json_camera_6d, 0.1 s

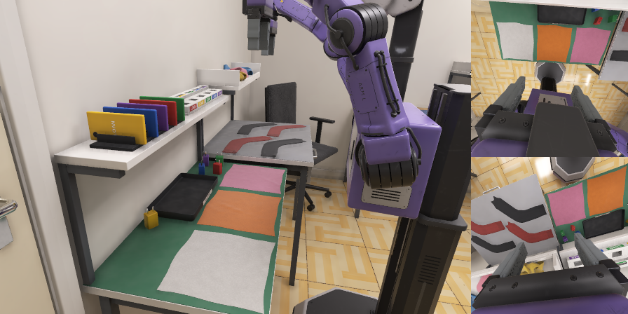R 136 -441 1219, -2 94 35, -33 33 -88, 94. L 64 -309 801, -2 93 36, 33 -33 88, 94. Base. Camera 1254, 2 -94 -35
{"right": {"position": [0.136, -0.441, 1.219], "rotation": [0.943, 0.132, -0.306, -0.333, 0.328, -0.884], "gripper": 0.094}, "left": {"position": [0.064, -0.309, 0.801], "rotation": [-0.943, -0.133, 0.305, 0.333, -0.330, 0.884], "gripper": 0.094}, "base": [0.000, 0.000, 0.000]}

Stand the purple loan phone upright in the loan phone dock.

{"right": {"position": [0.137, -0.441, 1.220], "rotation": [0.943, 0.134, -0.305, -0.333, 0.327, -0.884], "gripper": 0.094}, "left": {"position": [0.065, -0.309, 0.802], "rotation": [-0.943, -0.134, 0.305, 0.333, -0.329, 0.884], "gripper": 0.094}, "base": [0.007, 0.000, 0.078]}
